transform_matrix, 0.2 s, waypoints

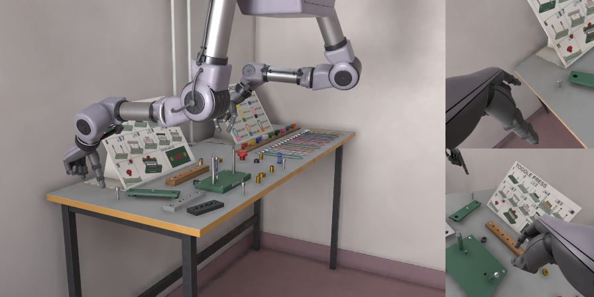R 352 -297 181, -3 14 -99, 97 26 0, 7, tips 15 31 124, 22 62 126, 5 43 74, -11 40 66, -27 37 59. L 501 211 100, -3 -16 -99, -98 20 0, 71, tips 15 13 123, 26 -104 125, 5 -43 74, -11 -40 66, -27 -38 60. Base. Camera -480 1139 496, 49 -84 -23, -86 -50 0
right matrix: -0.255 0.966 -0.035 0.352 0.957 0.257 0.136 -0.297 0.140 0.002 -0.990 0.181; gripper: 0.007; thumb: 0.015 0.031 0.124; index: 0.022 0.062 0.126; middle: 0.005 0.043 0.074; ring: -0.011 0.040 0.066; little: -0.027 0.037 0.059
left matrix: -0.198 -0.980 -0.034 0.501 -0.966 0.201 -0.163 0.211 0.166 0.000 -0.986 0.100; gripper: 0.071; thumb: 0.015 0.013 0.123; index: 0.026 -0.104 0.125; middle: 0.005 -0.043 0.074; ring: -0.011 -0.040 0.066; little: -0.027 -0.038 0.060
base: 0.000 0.000 0.000

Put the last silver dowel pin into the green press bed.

right matrix: -0.253 0.967 -0.035 0.351 0.957 0.255 0.138 -0.299 0.142 0.002 -0.990 0.181; index: 0.021 0.062 0.125; ring: -0.011 0.040 0.065
left matrix: -0.201 -0.979 -0.029 0.501 -0.966 0.203 -0.157 0.209 0.160 -0.003 -0.987 0.100; thumb: 0.015 0.012 0.123; index: 0.026 -0.105 0.125; little: -0.027 -0.037 0.061
base: -0.014 -0.066 0.002
